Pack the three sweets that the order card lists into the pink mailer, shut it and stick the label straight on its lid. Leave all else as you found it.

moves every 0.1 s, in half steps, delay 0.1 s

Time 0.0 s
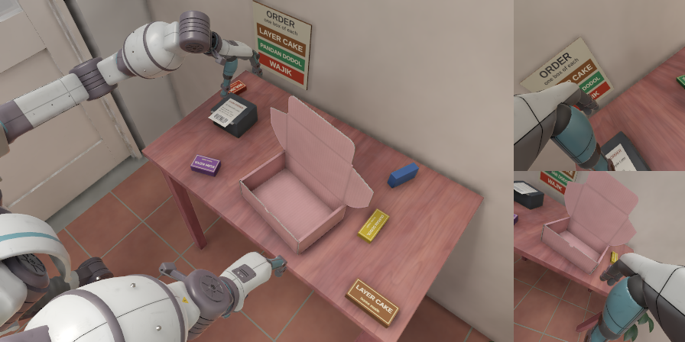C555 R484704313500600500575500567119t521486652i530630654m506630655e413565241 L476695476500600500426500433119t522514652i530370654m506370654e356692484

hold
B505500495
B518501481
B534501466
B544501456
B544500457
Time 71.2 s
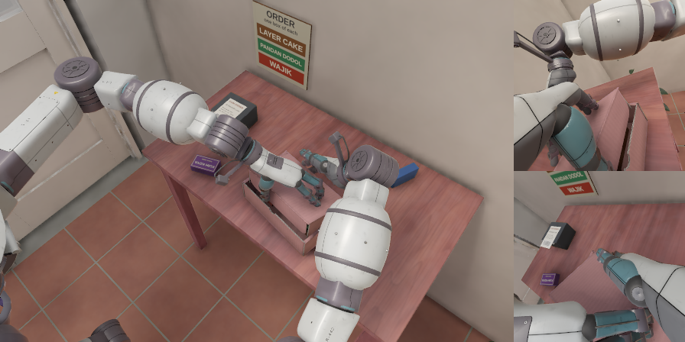C555 R511710384416553488526558577036t573628592i538678619m507690622e507702271 L509711376519598495404520520119t520510652i530370654m505370654e374662440

Rm501497505
Lt497498500
Rm501497505
Rm501496505 L500508496503502507500t497498500
Rm501496506 L497508486503498514500i501504501
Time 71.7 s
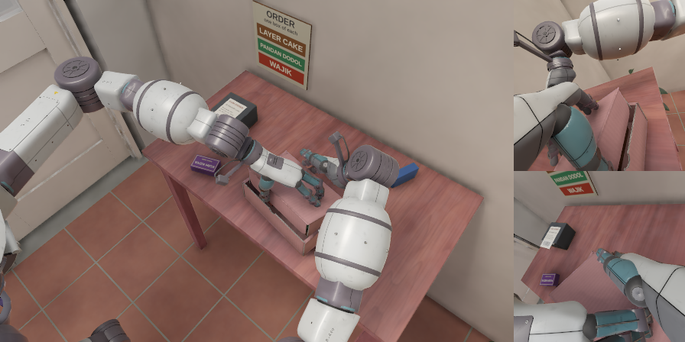C555 R511710384416554488526558577036t573628592i537677619m507690624e507702271 L509712376519598495404519520119t521510652i530370654m505370654e374662440

L494508479505494519500t497498500
Rm500496505 L496508478506492526500
Rm500497503 L497510482505492530500
Rm500498502 L501514485507494534500t498498500
Rm500499501 L502514489506496532500i501502501
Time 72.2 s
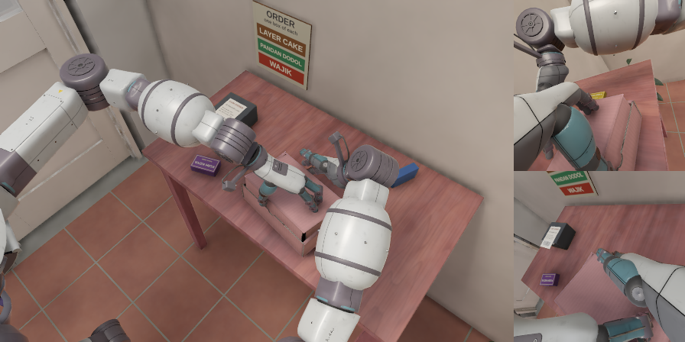C555 R511710384416553488526558577034t573628592i537677619m507688628e507702271 L507713373504600499401504514117t520509652i530372654m505370654e381657437

Rm500500501 L503512492504496526500t500501500
Rm500501500 L502508495503498518500t502505501i499498500m501501501
L499506498502500510500t502505500i499497499
Rm499500500 L497506499t502504500m502502501
Rm500499501 Lm502503501
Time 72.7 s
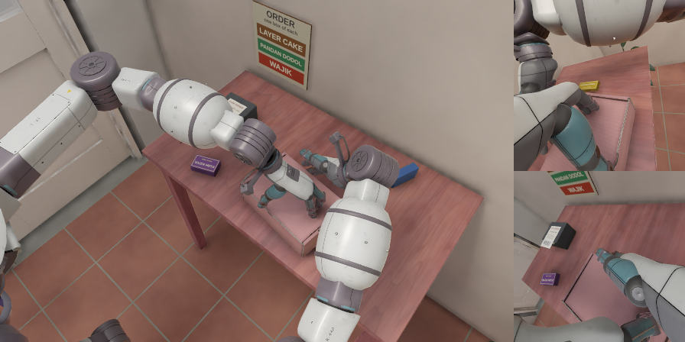C555 R511710384416553487525558577035t573628592i537677619m507690626e507702271 L507715371485599502402485510119t521512652i530372654m505368654e391653432

hold
Rm500499501
Rm500501499 Lm501502501
R503496503 L500502500t500497501i500503501m500504501e505490496
R511486511m499501497 L500486500t500494501i500506501m500507500
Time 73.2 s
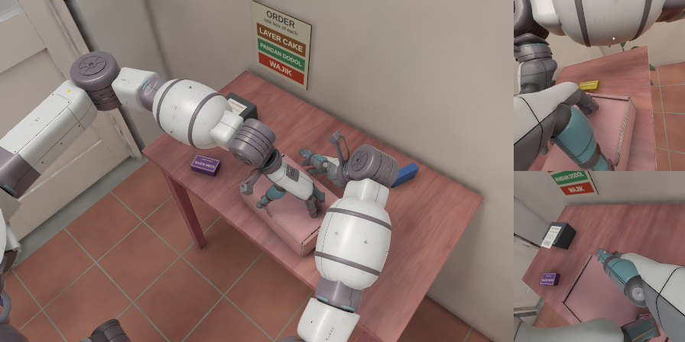C555 R511710384416553487525558577035t573628592i537677619m507688628e507702271 L507715371485599502402485510119t522514652i530370654m506370654e391653432

R515470511m500503495 L499470498t500491501i500509501m499510500
R510450505m500503496 L498464501t500490501i500510500m500510500
R509436484m500503496 L499468503t500490500i500510499m500511500
R514444447501500497500m500502497e518480459 L494482507501498497500t499490500i500510500m500511500
R523460416501500497500m500502497e522488429 L489498515502496495500t500490500i500510500m500511500
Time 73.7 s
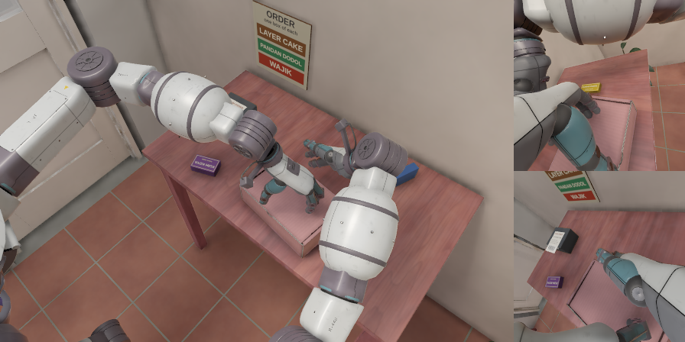C555 R514700384416553487525559577035t573628592i537677620m506689628e508695274 L507708371484599502402484511097t522501654i530384655m506383654e391649432

R529472403501500497500 L480504527503494490500t500489500i500510500m500511500
R530478401 L469504542504490483500t500489500i500511500m500511500e437502531
R529480401501498497500e513490411 L453506563506486476500t500490500i500511500m500511500e409508541
R527478402e514472403 L443506575506484472500t500491500i500511500m500511500e390518542
R528480399502500499500e509474407 L438508579507482469500t500491500i500511500m500511500e385528540
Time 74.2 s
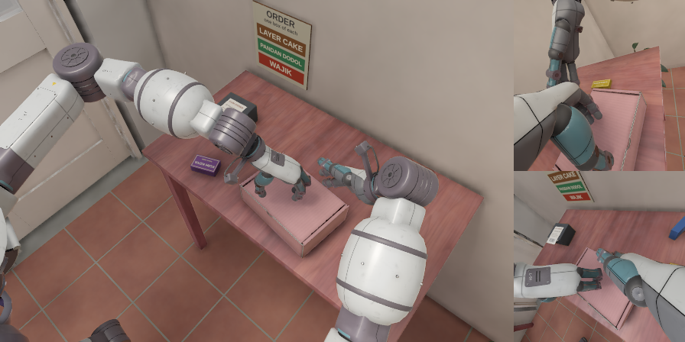C555 R521692360418556488527557578034t573628592i538677620m506687630e513693252 L501708381497600505400496502063t521485653i530401655m506401654e377650438

R528482406502500499500 L439510577507482469500t500491500i500511500m500511500e386532531
R524488422 L444510577508484471500t500491500i500506500m500506500
R517492449499498498500 L445512579508484471500t500490500i500505500m500505500
R508496477 L443512580508482471500t500500499i500502500m500501500
R502498495 L441510580507482469500t500497499i500506499m500504499e390544504
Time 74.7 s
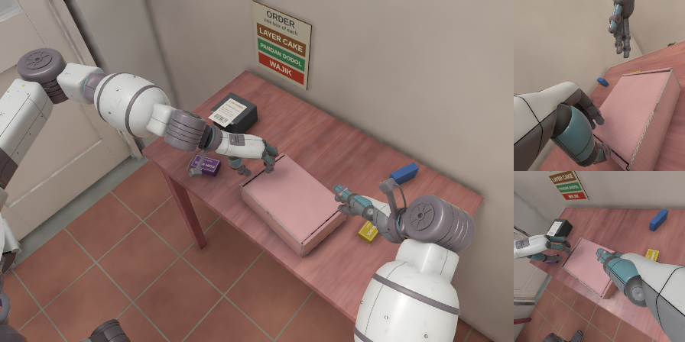C555 R527688338419557489528555579034t573628592i538677620m506687630e513689233 L486710402523596513404525487036t522471654i530414655m506414654e346660447

L442510578509482469500t500498500i500502500m500502500e392540498
L444512577510482470500m500502500e397538494
L446512576510482470500t500500501m500499500e401542489
L445512579507482469500t500496499i500503499m500502499e404540483
L445514579507482469500t500499500i500501500m499500500e411534481
